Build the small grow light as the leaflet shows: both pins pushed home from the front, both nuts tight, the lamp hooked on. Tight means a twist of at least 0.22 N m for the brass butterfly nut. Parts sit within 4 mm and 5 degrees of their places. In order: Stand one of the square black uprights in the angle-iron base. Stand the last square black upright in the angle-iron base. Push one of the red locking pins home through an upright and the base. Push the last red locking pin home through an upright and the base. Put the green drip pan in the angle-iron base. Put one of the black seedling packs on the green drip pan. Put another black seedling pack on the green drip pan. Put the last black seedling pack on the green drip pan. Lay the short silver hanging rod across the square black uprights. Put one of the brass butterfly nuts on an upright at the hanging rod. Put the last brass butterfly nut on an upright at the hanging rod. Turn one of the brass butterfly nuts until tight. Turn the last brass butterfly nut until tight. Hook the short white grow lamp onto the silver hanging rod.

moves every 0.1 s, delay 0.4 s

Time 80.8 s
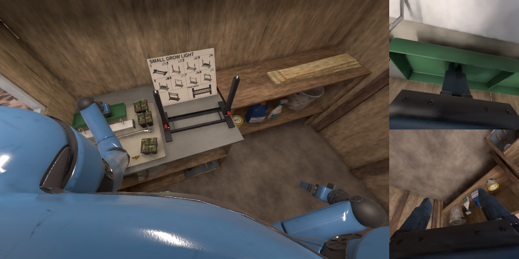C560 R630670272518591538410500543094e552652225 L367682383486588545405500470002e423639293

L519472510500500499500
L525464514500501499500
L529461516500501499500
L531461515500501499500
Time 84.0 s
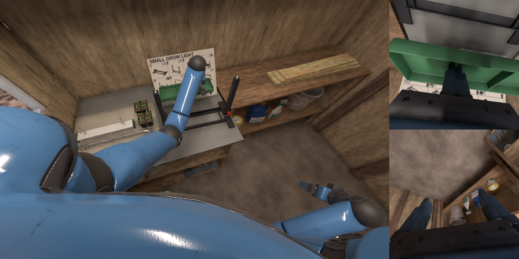C560 R630670272518591538410500543094e552652224 L502652403494592539403504478002e475628313

L512540473503499502500
L508537474503499502500
L504531482
L502523490
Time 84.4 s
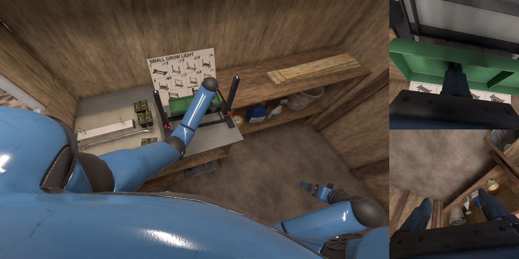C560 R630670272518591538410500543094e552652225 L513669394491590542403501476002e479634303

L500512496500500500500
hold
L500500499
hold
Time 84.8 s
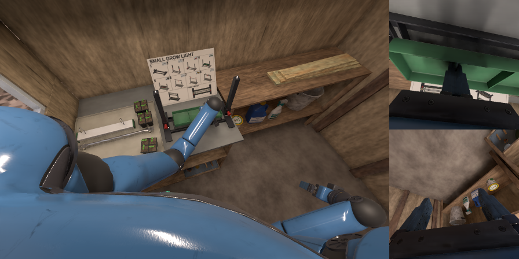C560 R630670272518591538410500543094e552652225 L516685385488588545403500475002e478640293

hold
hold
L499508500
L499516500501500501500
L499516500
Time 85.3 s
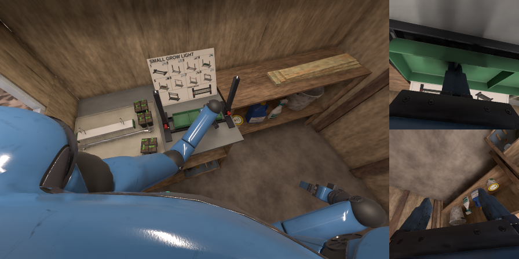C560 R630670272518591538410500543094e552652225 L516687384488588545403500475002e477641292

L500512499500500500528
L500507499
hold
hold
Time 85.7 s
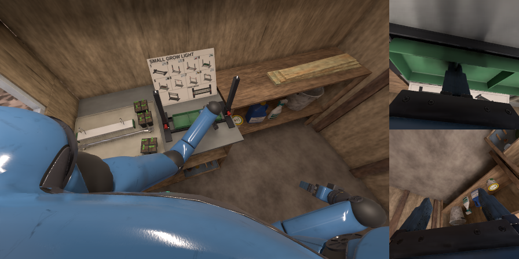C560 R630670272518591538410500543094e552652225 L516691384488588546403499475002e477641291

hold
hold
hold
hold
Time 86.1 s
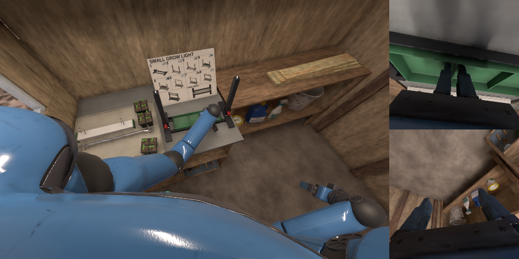C560 R630670272518591538410500543094e552652225 L516694384488588546403499475023e477641291

L501487494
L503475488500500500540
L503468482499501499540
L499465477499501499540
L487468472497502499540
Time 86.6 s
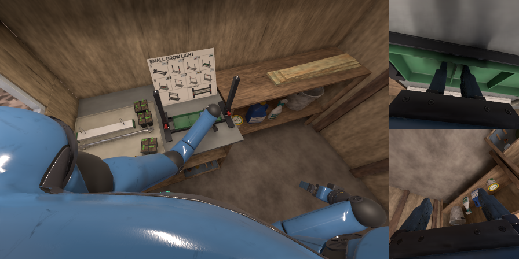C560 R630670272518591538410500543094e552652225 L516693383488588546403499475030e477641291

L474475468496504499540
L462485469496504499540
L455493471496502500538
L453498474497501500500
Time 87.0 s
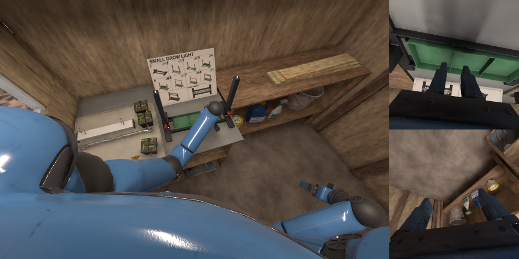C560 R630670272518591538410500543094e552652225 L516679375490589545403501477034e475643287

L451499477498501500500
L450498478498501501500
L450497479498501501500
L450495480498500501500
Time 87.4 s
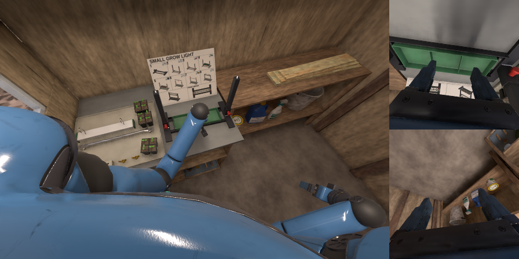C560 R630670272518591538410500543094e552652225 L499673361493591541402501482078e465649276

L450493481497500502500
L450491481497501502500
L451490480497501501500
L452489478497501500500
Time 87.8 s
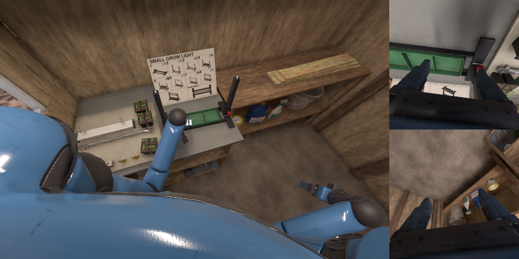C560 R630670272518591538410500543094e552652225 L477672352494592538401501483094e455652263

L454491476496501500500
L459500472495502500500
L467509471494503499500
L478513475495503499500
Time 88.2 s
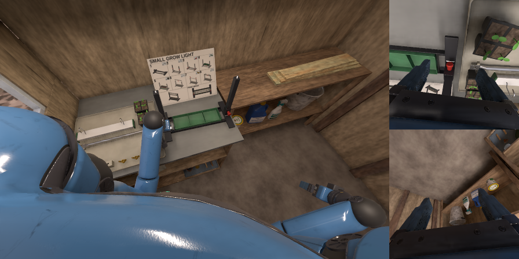C560 R630670272518591538410500543094e552652225 L456667343494594535401499485094e452652254

L488513483496502500500
L495508492
L498503498
L499501500500500500500
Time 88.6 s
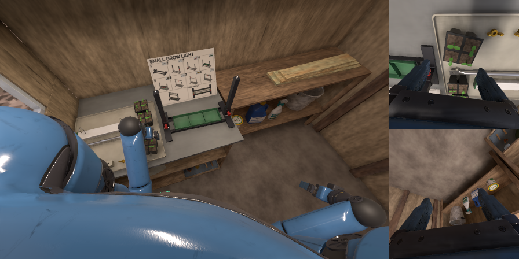C560 R630670272518591538410500543094e552652225 L440668331497596528401500489094e453652247

L500500500
L500502500
L501511503
L501522506
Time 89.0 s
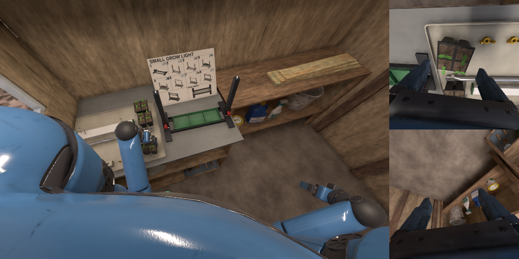C560 R630670272518591538410500543094e552652225 L437671327497597526400500490094e455651243

L500527508
L500527508
L500523506
L499516504
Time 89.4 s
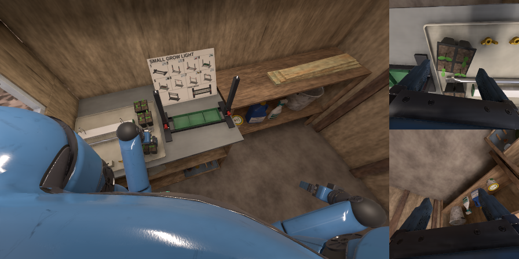C560 R630670272518591538410500543094e552652225 L438675329497597526400500490094e455651243

L500508502
hold
hold
L499499500500500500460
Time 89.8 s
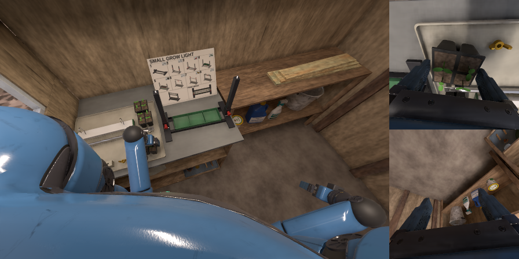C560 R630670272518591538410500543094e552652225 L438686331497597526400500490094e455651241

L499500500500500500460
L500500500500500500460
hold
L500499500500500500460
L500499500500500500490
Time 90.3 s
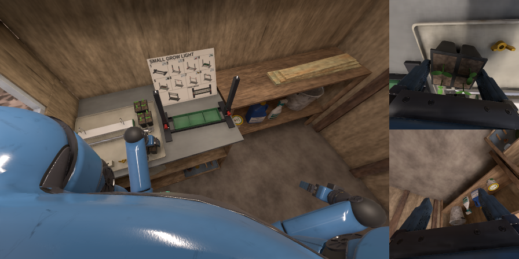C560 R630670272518591538410500543094e552652225 L437687332497597526400500490094e455651241

L500499500500500500490
L500499500500500500490
hold
hold
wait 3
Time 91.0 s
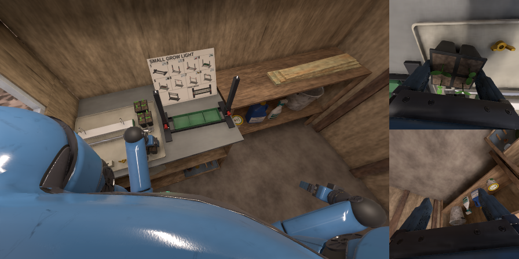C560 R630670272518591538410500543094e552652225 L437687332497597526400500490086e455651241

L500486500
L500473500
L500471499
L500476499
L500485500
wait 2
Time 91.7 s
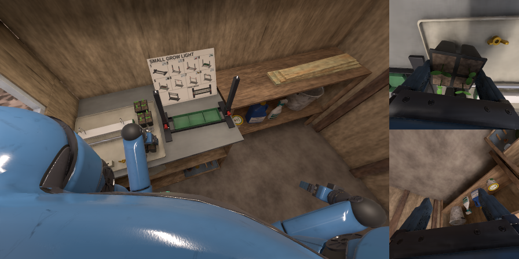C560 R630670272518591538410500543094e552652225 L437680332497597526400500490086e454651243

hold
L510496506501499500500
L522492513
L533489518502498500500
L542489521502498500500
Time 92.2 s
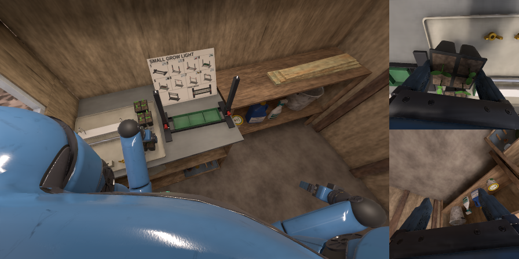C560 R630670272518591538410500543094e552652225 L437675332497597526400500490086e454652246

L546491522502498500500
L548493522502499500500
L548495522502499500500
L548497522502499500500
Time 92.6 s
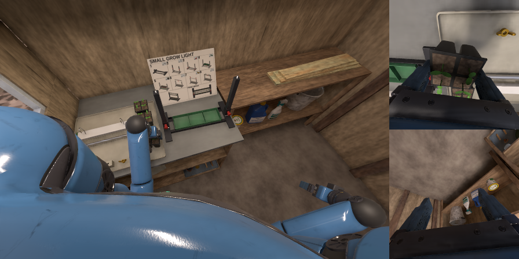C560 R630670272518591538410500543094e552652225 L446672337496596527401500488086e452652250

L548498524501499500500
L547497526
L545496528
L544496529500499500500
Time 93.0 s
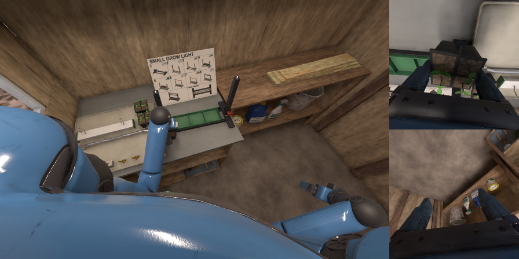C560 R630670272518591538410500544094e552652225 L467669346495595530401499486086e453652261

L543496530
L542496531500499499500
L541496532500499499500
L541497534499499499500
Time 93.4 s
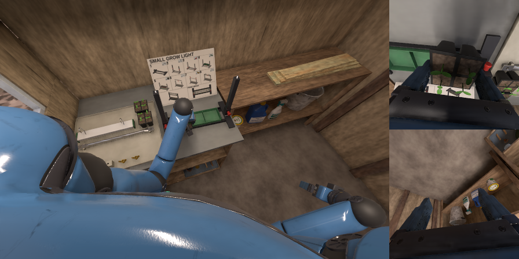C560 R630670272518591538410500544094e552652225 L488668358494595530401498485086e462649276

L540500534499498499500
L539504533499497498500
L533515526498496498500
L526524518497495498500
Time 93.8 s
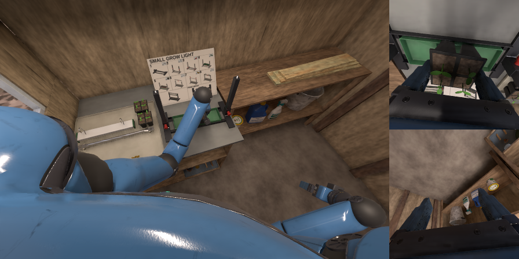C560 R630670272518591538410500544094e552652225 L507666372493595530402498482086e473642291

L514527510
L503523503
L498513500
L497504500
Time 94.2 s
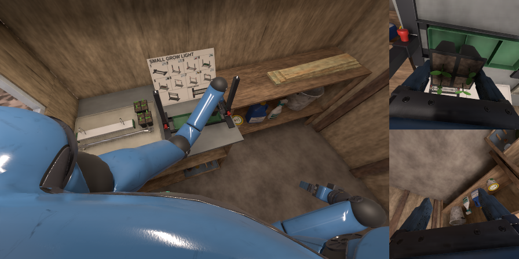C560 R630670272518591538410500544094e552652224 L524670385493596526403499478086e485630304

hold
hold
L500507501
L501515501
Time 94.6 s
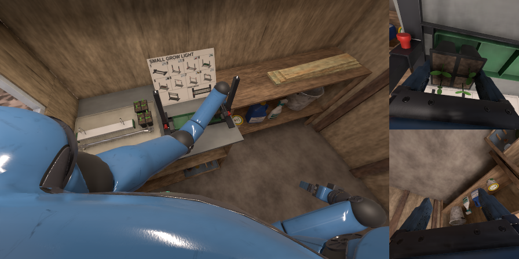C560 R630670272518591538410500543094e552652224 L528679388493597525403500475086e487628307

L500516500
L500513499500500500514
L499507499
L500501500
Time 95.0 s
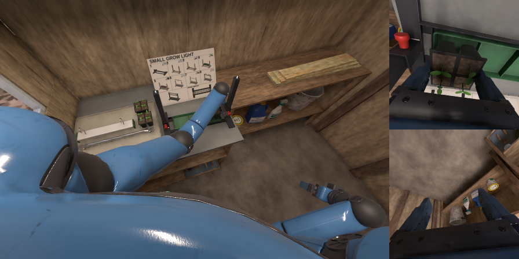C560 R630670272518591538410500543094e552652225 L527681388493597525403500475086e487628307

hold
hold
hold
L501486496
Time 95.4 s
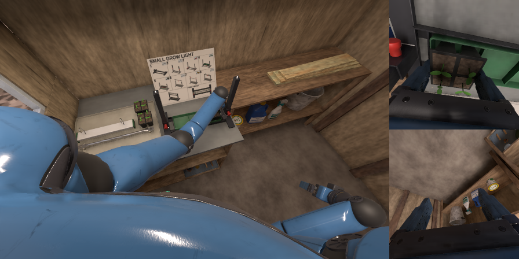C560 R630670272518591538410500543094e552652225 L527686388493597525403500475087e487627307

L501472493
L497464491501500499500
L490462488502500499500
L475468485504500500500
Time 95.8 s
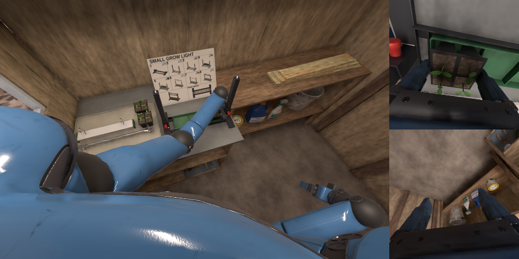C560 R630670272518591538410500543094e552652224 L527686388493597525403499475094e487627307

L461476482505501500500
L454485479504501501500
L452492477504501501500
L451497476503501501500
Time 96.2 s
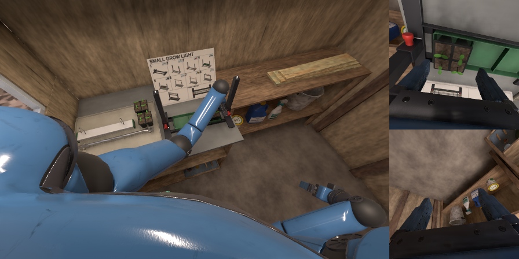C560 R630670272518591538410500543094e552652225 L525670383495596528403502475094e485631304

L451500475502501501500
L451501476502501502500
L450501477501501502500
L449501478
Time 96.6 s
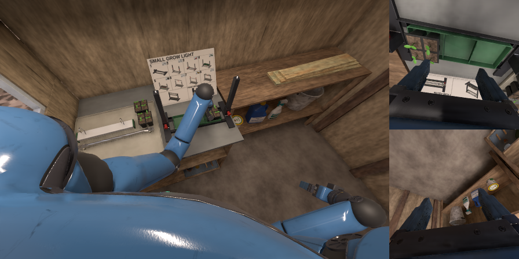C560 R630670272518591538410500543094e552652225 L505664374495594534403503477094e474642292

L449501479500501501500
L449500480
L448499483500500502500
L447499486499499502500
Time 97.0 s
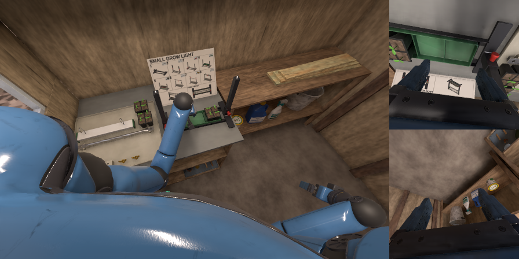C560 R630670272518591538410500543094e552652225 L483664363494593537402502479094e462649279

L446498490498499501500
L446499497497499501500
L447501505497498501500
L451505516496496500500
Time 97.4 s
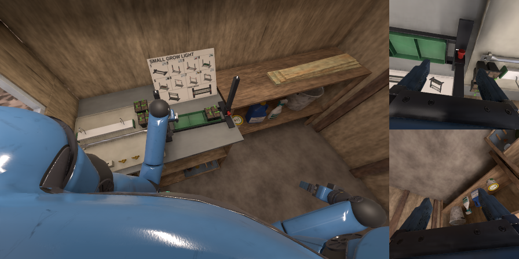C560 R630670272518591538410500543094e552652225 L460664355493593537402501480094e454651267

L457509527495496499500
L469513536495496499500
L481515538496495499500
L490513531497496500500
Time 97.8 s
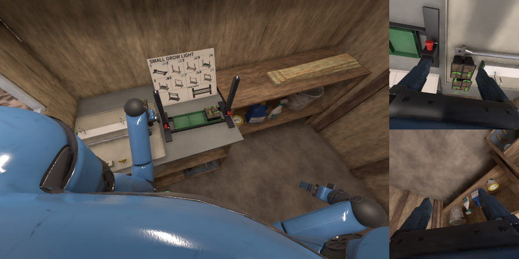C560 R630670272518591538410500543094e552652225 L437664355492594533403500478094e451651267

L496509522498498500500
L499504511500499500500
L500501503
hold
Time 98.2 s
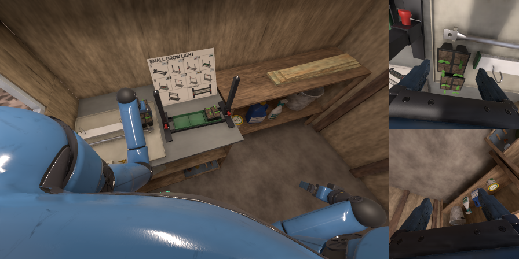C560 R630670272518591538410500543094e552652224 L425669369493596526404500471094e446648282

hold
L500512504
L500523507
L499528508
